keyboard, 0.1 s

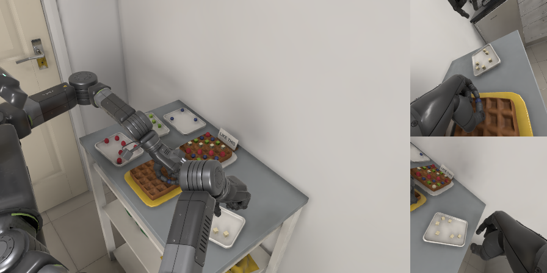R 88 654 515, -1 100 0, 74 0 67, 12, tips 15 27 125, 15 66 126, 6 44 74, -10 40 66, -22 39 60. L -67 789 715, 3 100 -1, -94 3 34, 2, tips 17 -34 106, 18 -58 108, 7 -43 70, -10 -40 62, -22 -40 56. Base. Camera 827, 4 63 77, 100 -6 0

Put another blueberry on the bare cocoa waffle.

R> x1 L> f2 x2
